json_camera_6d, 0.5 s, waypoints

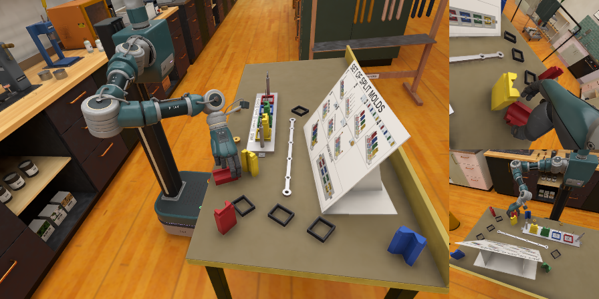R 26 57 866, 14 77 62, 23 58 -78, 62, tips 15 8 124, 24 85 125, 7 86 126, -10 40 66, -21 39 59. Base. Camera 1481, -14 -77 -62
{"arm": {"position": [0.026, 0.057, 0.866], "rotation": [0.963, -0.253, 0.097, 0.232, 0.584, -0.778], "gripper": 0.062, "thumb": [0.015, 0.008, 0.124], "index": [0.024, 0.085, 0.125], "middle": [0.007, 0.086, 0.126], "ring": [-0.010, 0.040, 0.066], "little": [-0.021, 0.039, 0.059]}, "base": [0.000, 0.000, 0.000]}

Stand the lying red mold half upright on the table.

{"arm": {"position": [0.029, 0.074, 0.881], "rotation": [0.962, -0.254, 0.098, 0.233, 0.584, -0.777], "gripper": 0.062, "thumb": [0.015, 0.008, 0.124], "index": [0.024, 0.086, 0.125], "middle": [0.006, 0.086, 0.126], "ring": [-0.010, 0.040, 0.066], "little": [-0.021, 0.039, 0.059]}, "base": [0.000, 0.000, 0.000]}
